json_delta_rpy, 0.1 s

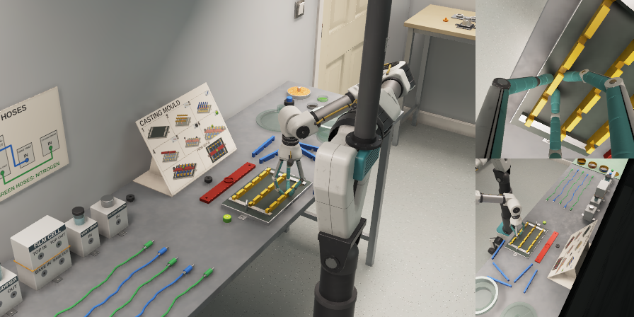R 343 -419 32, -1 1 -100, 100 -8 -1, 19, tips 0 -9 201, 15 12 200, -16 11 200. Base. Camera -418 1357 1298, 41 -76 -51, -88 -48 0

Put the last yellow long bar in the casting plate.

{"arm": {"position": {"x": -1.6, "y": -2.2, "z": 4.9}, "rotation": {"roll": -0.2, "pitch": -0.1, "yaw": 0.0}, "grip": 0.12, "thumb": {"thumb_x": 0.0, "thumb_y": -1.1, "thumb_z": -0.3}, "index": {"index_x": 1.1, "index_y": 0.9, "index_z": -0.2}, "middle": {"middle_x": -0.7, "middle_y": 1.0, "middle_z": -0.2}}}
